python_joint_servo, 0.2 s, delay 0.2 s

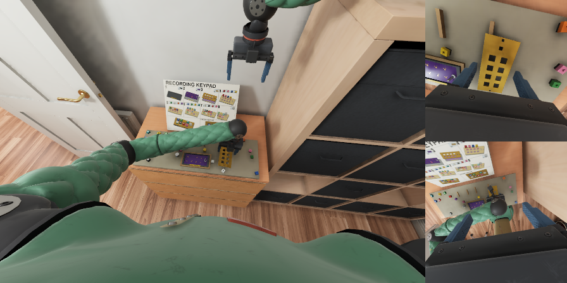R joints 127 30 -125 120 113 -64 74, 637 -63 460, 0 0 -100, 0 -100 0, 110. L joints 40 23 -73 110 41 -105 73, 563 -31 52, 2 13 -99, -5 -99 -13, 80. Torso joints 837. Camera 134 6 803, 54 5 -84, 10 -100 0
right.servo_j([2.223, 0.527, -2.189, 2.090, 1.966, -1.109, 1.293])
right.gripper.move(0.110)
left.servo_j([0.690, 0.400, -1.275, 1.912, 0.723, -1.831, 1.269])
left.gripper.move(0.080)
torso.move(0.837)

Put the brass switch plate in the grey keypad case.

left.servo_j([0.679, 0.405, -1.282, 1.890, 0.716, -1.806, 1.247])
